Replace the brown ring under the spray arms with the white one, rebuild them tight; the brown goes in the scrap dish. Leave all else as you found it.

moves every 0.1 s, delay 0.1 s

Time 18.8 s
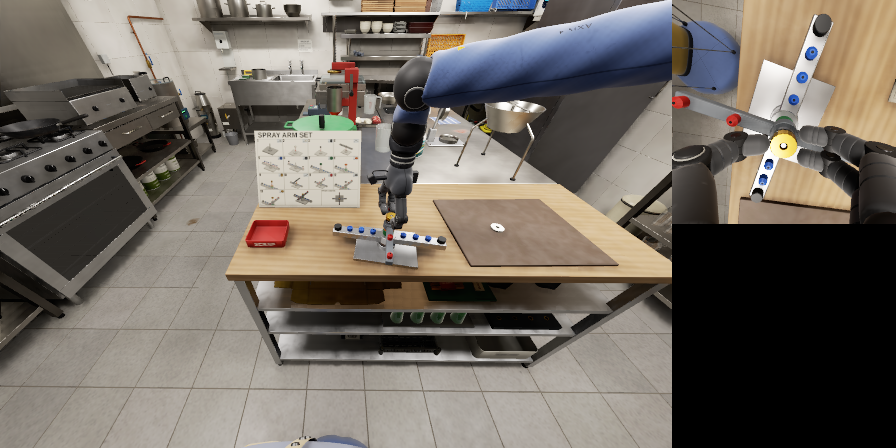C541 R540609382500600500493500600032t500472659i515527659m485527660e630496328

R499499499500498500500i500496501m500496501e496487495
R498498499500497500500i500496501m500496501e497489496
R499498499501492500500i500495500m500495500e499494497
R499498499501485500500t500499500i500495500m500495500
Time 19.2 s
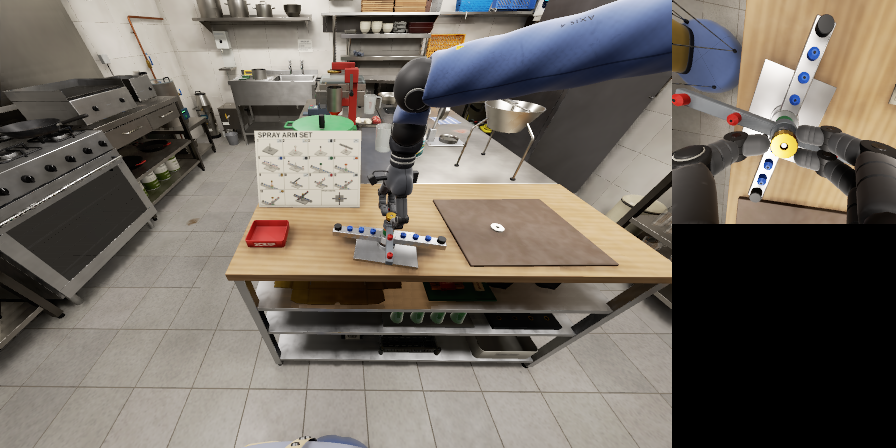C541 R540609382500600500490500599028t500472659i515522660m485522660e628491326

R499499499500471500500i500495500m500500499e499496498
R499499499500459500500t500503499i500499499m500498499
R498499499500454500500t500507498i500497498m500496498e496492498
R499498499500454500500t500510496i500494496m500493497
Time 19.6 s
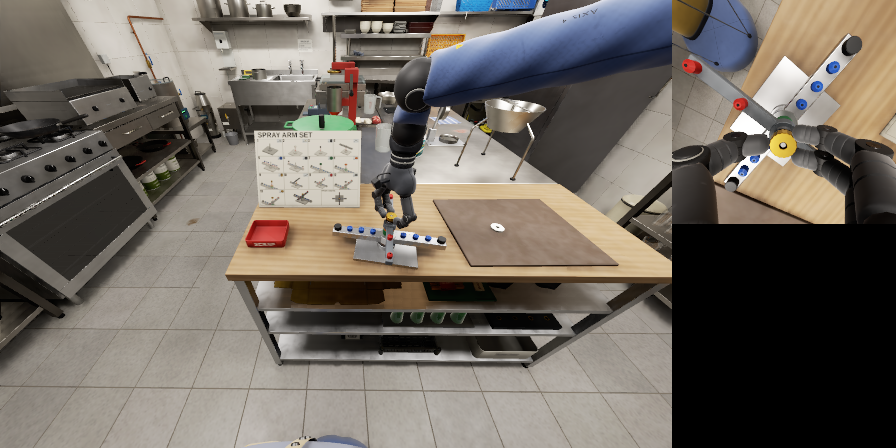C541 R540609382500600500460500591025t500472659i515519661m485520660e627489325

R498498499500455500500t500509496i500493497m500493497e500499500
R498498499500455500500t500510496i500493497m500492497
R498498499500454500500
R498498499500452500500e495492497
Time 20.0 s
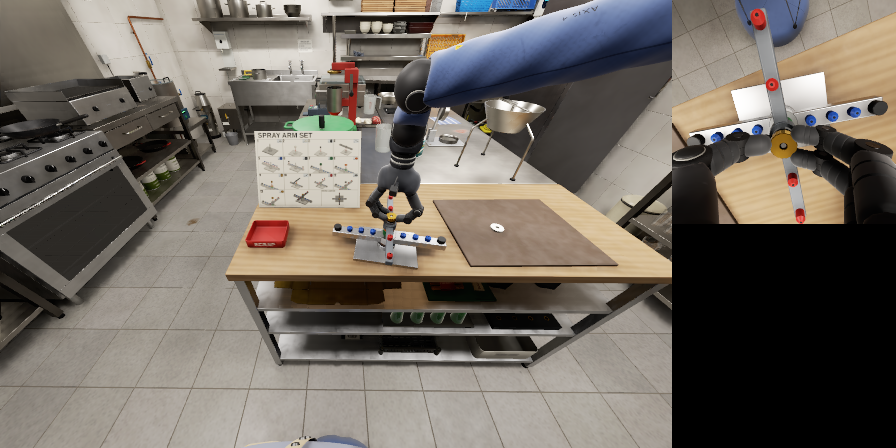C541 R540609382500600500407500537021t500474658i515517659m485518660e626487324

R498498499500450500500
R498498499500450500500e494490497
R498499499500450500500
R498498499500451500500e493490497
